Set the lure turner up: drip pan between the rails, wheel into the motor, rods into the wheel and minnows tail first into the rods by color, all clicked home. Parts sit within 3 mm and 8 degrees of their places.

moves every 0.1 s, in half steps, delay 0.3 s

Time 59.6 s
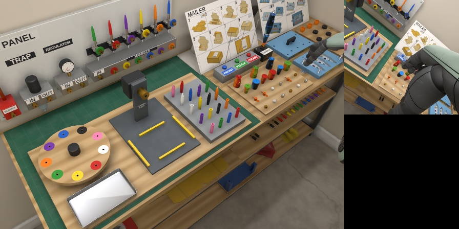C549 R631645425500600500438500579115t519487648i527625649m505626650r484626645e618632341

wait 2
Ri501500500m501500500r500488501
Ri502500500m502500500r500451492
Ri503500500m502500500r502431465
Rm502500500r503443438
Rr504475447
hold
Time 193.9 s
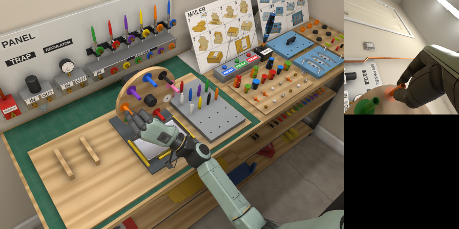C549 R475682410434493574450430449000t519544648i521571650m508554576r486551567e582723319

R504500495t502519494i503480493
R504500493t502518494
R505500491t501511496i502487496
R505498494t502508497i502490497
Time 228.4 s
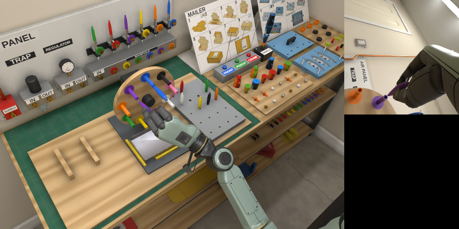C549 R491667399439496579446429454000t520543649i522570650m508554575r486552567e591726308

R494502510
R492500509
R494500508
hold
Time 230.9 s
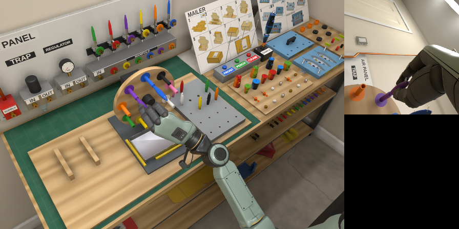C549 R488667403439496579446429455000t520545648i523570650m508554575r486552567e589725312

R515500482
R538502470498500499500t500499500i500500499
R559504466494500498500
R580510489487502494500t500495500i500503499m500500501r500500501
R593518520481504492500t500491500i499506499m500499506r500498506
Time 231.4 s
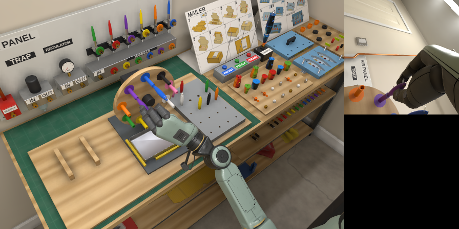C549 R490667401439496579446429455001t520543649i522573651m508554575r486552567e590725310

R592526556473504488500t500490500i498508500m500499507r500499506
R584532583467506483500i498504500m500500507r500499506
R576536600461508481500m499500507r500499506
R569538605455508478500m500500503r501499505
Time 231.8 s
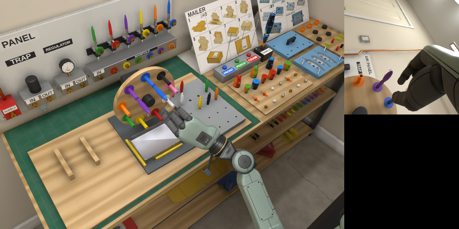C549 R509671401440508580441428464010t520537649i522579650m508553579r486550571e597727302

R563538605450510476500m500500503r501499504
R558538606446510474500m500500502
R550534599448510472500
R545530590449510473500m500500502
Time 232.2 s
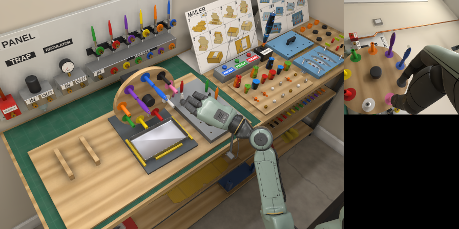C549 R525680422448541575429430489016t519532649i520581650m508553586r487549578e596725315

R539526582448510475500
R537524578448510475500
R535522571451510475500
R531524563455508476500
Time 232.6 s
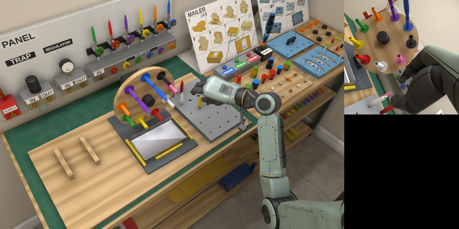C549 R536690442464576554417447519016t519532649i520581650m508553589r487549579e594716340

R528526557458508478500
R523532550463508479500
R518536544469506482500
R511530527481504489500
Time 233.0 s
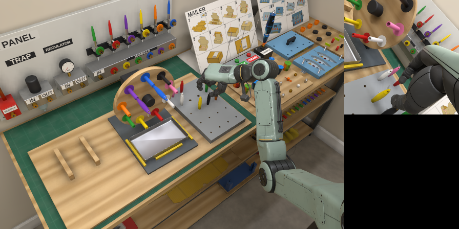C549 R544697456482596524412474539016t519532649i520581650m508553589r487549579e593700363

R505522512491502495500
R503512503
hold
hold
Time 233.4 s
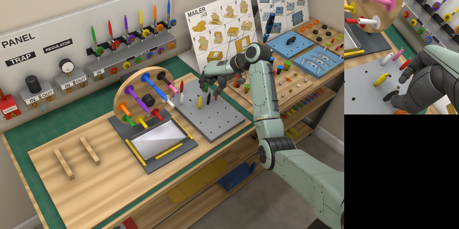C549 R549704463494600503412493546016t519532649i520581650m508553589r487549579e591687375

hold
R500520500t500502500
R502540501t500505500i500496500
R502542501t500505500
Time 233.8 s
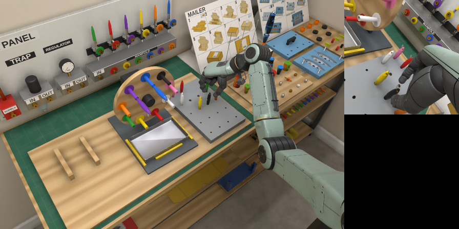C549 R549705464494600503412493546016t519532649i520581650m508553589r487549579e591687376

R500532500t500505500i500496500
R500518500t500504500i501496500
R500506500t500504500i501496500
Rt500504500i501496500
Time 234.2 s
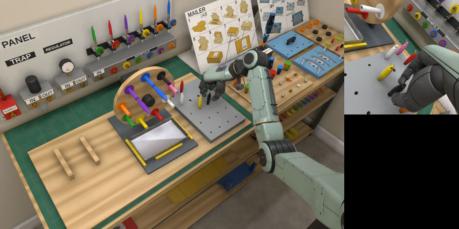C549 R549712464494600503412493546010t520536649i520578650m508553589r487549579e592689374

Rt500504500i500496500
Rt500504500i500496500
R500498500t500505500i500496500
R500490497t500503499i500497499
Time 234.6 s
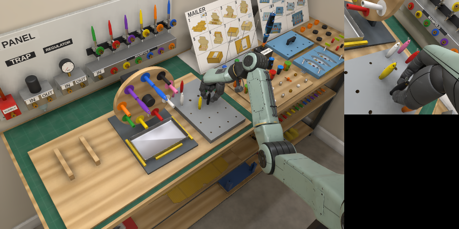C549 R549714464494600503412493546002t520541649i522573650m508553589r487549579e592690373

R500480497503500503500t501506497i501494497m500499497r500500498
R499464489513500506500t501510496i502491496m500500496r500500496
R498450480522498511500
R499448470531494516500i501492498m500500496r500500497
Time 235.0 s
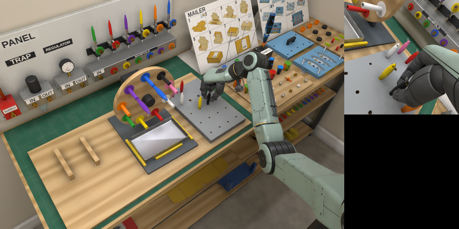C549 R549712464494600503412493546000t519543649i521571650m508553589r487549579e592690373

R497452463540492521500m500500496r500500497
R492458457546490523500m500500496r500500497
R489462451550490524500m500500496r500500497
R485466446554490526500m500500496r500501497
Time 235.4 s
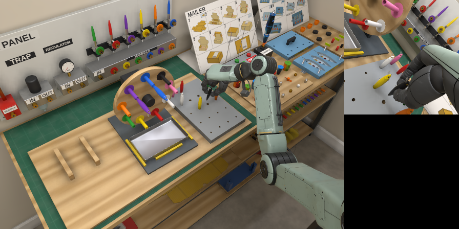C549 R548702460484596523412476541000t519544648i522571649m508553584r487549575e594696368

R478466442555490528500
R469466437554490526500t502509498m500501497r499501497
R458464431554490526500
R449460424554490526500
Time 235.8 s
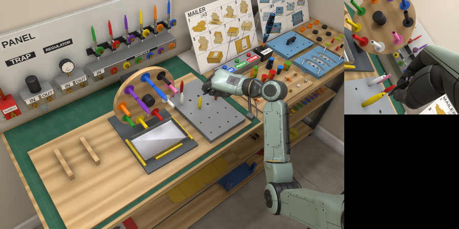C549 R545692450465576555417447519000t519544648i521571650m508553579r487549571e597711350

R443456416551490527500m500500499r500502499
R440452413549492525500
R440452416546492523500
R444456433540492521500
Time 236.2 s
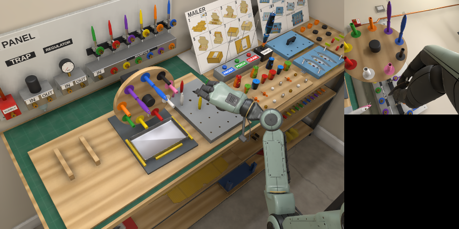C549 R534682435449540576429431489000t519544649i521571650m508554576r486550568e597721329

R449464455533492517500
R460476477524494512500
R473488495513498506500
R487494503506498502500
